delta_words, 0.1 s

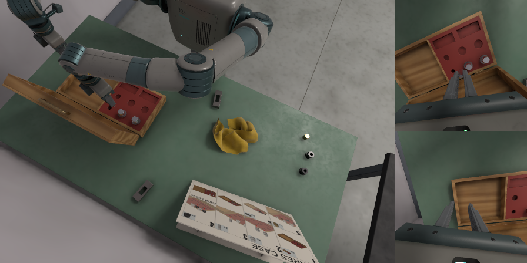R -515 772 591, 0 100 0, 74 0 -67, 44. L -318 768 394, 2 100 1, 75 -1 -67, 15. Base. Camera 900, 4 94 33, 100 -4 0

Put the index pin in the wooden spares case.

R right 0 L left 36 down 24 away 16 tipleft 1 close 15 B500500500
